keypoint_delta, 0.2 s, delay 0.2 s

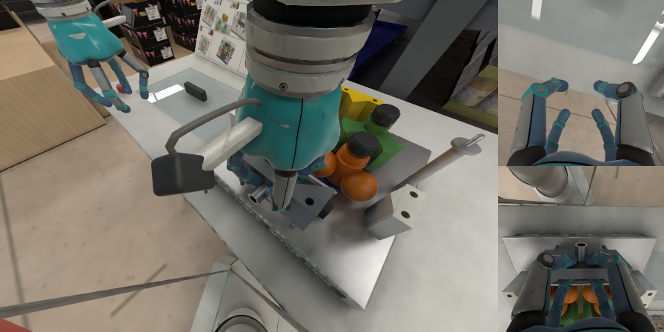R 27 175 109, -1 100 2, -2 -2 100, 23, tips 0 -18 121, 18 0 123, 0 18 122, -18 0 122. L -250 190 310, 1 100 1, 94 -1 35, 54, tips 0 33 123, 33 0 123, 0 -34 123, -33 0 123. Base. Head 15 54. Camera 1101, 0 81 59, 100 0 0

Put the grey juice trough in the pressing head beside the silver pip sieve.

R499526499500500516501500486t501509495i473504482m509473483r521504487 L500500500496500498504500501t500500500i499500500m500500500r500500500 B500500500 E500500
